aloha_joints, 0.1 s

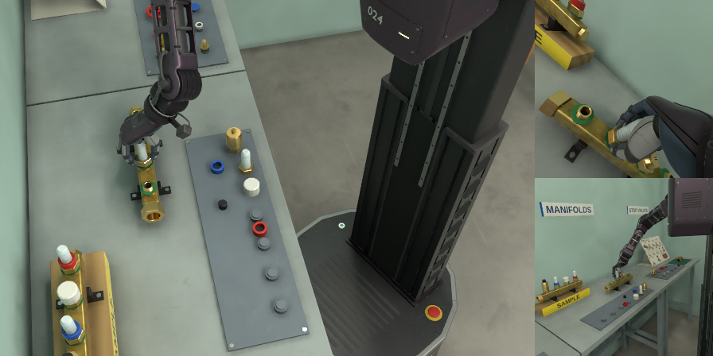R joints 67 55 -118 99 16 -55 116, 456 -294 84, -1 1 -100, 89 -46 -1, 24, tips 12 20 104, 20 56 105, 5 58 105, -8 35 48, -18 34 44. Torso joints 851. Base. Camera 786 498 1123, -38 -46 -80, -77 63 0
[1.161, 0.961, -2.062, 1.725, 0.280, -0.958, 2.029, 0.30, 0.012, 0.020, 0.104, 0.020, 0.056, 0.105, 0.005, 0.058, 0.105, -0.008, 0.035, 0.048, -0.018, 0.034, 0.044, 0.851, 0.000, 0.000, 0.000]

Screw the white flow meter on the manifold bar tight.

[1.129, 0.844, -1.966, 1.658, 0.530, -1.276, 2.308, 0.11, 0.015, 0.039, 0.099, 0.018, 0.046, 0.103, 0.004, 0.049, 0.102, -0.008, 0.036, 0.047, -0.018, 0.035, 0.043, 0.850, 0.000, 0.000, 0.000]
